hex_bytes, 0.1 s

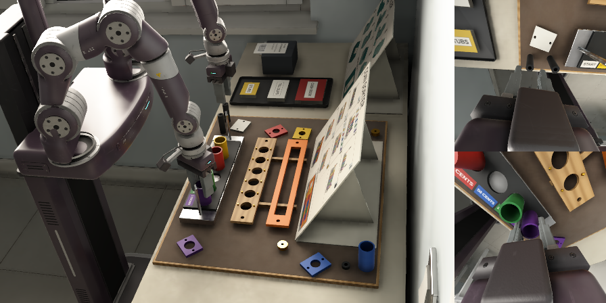R -188 986 1157, 2 100 1, 72 -1 -69, 35. L -131 961 1559, -1 100 0, -36 0 -93, 36. Base. Camera 1071, -7 60 80, 99 12 0

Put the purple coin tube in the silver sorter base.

80B8007F78008008007858008008008008008009DB800800800
